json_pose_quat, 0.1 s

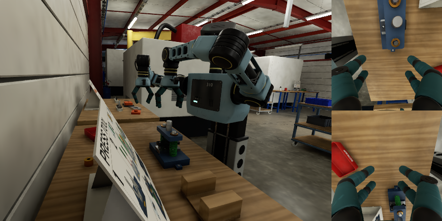R 321 -281 1077, 0 0 -100, -95 31 0, 49, tips 19 -32 131, 19 32 131, -19 32 131, -19 -32 131. L 301 -48 1092, 0 0 -100, 95 -31 0, 83, tips 19 49 131, 19 -49 131, -19 -49 131, -19 49 131. Base. Camera 767 593 1220, -56 -80 -19, -82 57 5
{"right": {"position": [0.321, -0.281, 1.077], "rotation": [0.000, -0.588, 0.809, -0.001], "gripper": 0.049, "thumb": [0.019, -0.032, 0.131], "index": [0.019, 0.032, 0.131], "middle": [-0.019, 0.032, 0.131], "ring": [-0.019, -0.032, 0.131]}, "left": {"position": [0.301, -0.048, 1.092], "rotation": [0.001, -0.809, -0.588, 0.001], "gripper": 0.083, "thumb": [0.019, 0.049, 0.131], "index": [0.019, -0.049, 0.131], "middle": [-0.019, -0.049, 0.131], "ring": [-0.019, 0.049, 0.131]}, "base": [0.000, 0.000, 0.000]}

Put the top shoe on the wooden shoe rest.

{"right": {"position": [0.320, -0.281, 1.078], "rotation": [0.001, -0.588, 0.809, -0.001], "thumb": [0.019, -0.033, 0.131], "index": [0.019, 0.032, 0.130], "middle": [-0.019, 0.032, 0.130], "ring": [-0.019, -0.032, 0.130]}, "left": {"position": [0.300, -0.048, 1.093], "rotation": [0.001, -0.809, -0.588, 0.000], "thumb": [0.019, 0.050, 0.131], "index": [0.019, -0.050, 0.131], "middle": [-0.019, -0.050, 0.131], "ring": [-0.019, 0.050, 0.131]}, "base": [0.032, 0.029, 0.052]}
